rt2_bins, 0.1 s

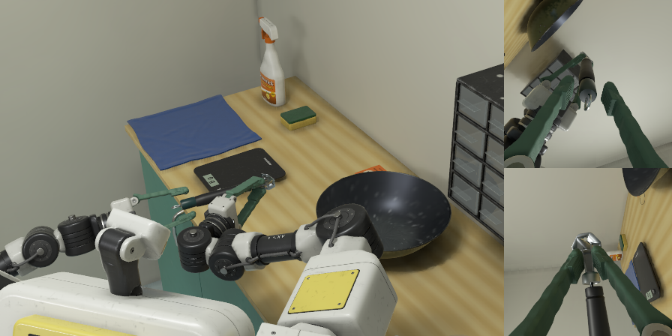R 742 -1 216, 98 -21 1, -1 -6 -100, 12. L 651 140 209, 61 -79 6, 47 42 78, 40. Camera -717 -575 1310, 77 31 -55, 33 -94 -7

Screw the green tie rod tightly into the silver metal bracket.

0 128 128 128 128 128 128 254 128 128 128 122 136 127 172
